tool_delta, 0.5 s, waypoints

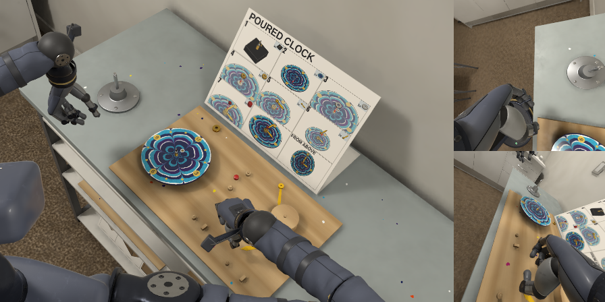R 68 1070 558, -1 100 2, -38 -2 93, 16, tips 17 25 107, 17 68 108, 6 43 74, -10 40 66, -21 39 60. L -276 965 805, 57 82 -8, 81 -58 -11, 32, tips 15 -23 124, 24 -70 125, 6 -70 125, -10 -41 66, -22 -39 60. Base. Camera 1112, 5 80 59, 100 -6 0

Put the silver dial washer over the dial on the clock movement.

R464521496500500482501t500500500i500501500m500500500r500500501l501500500 L500500500500500500499t500500500i500500500m500500500r500500499l501500499 B500500500
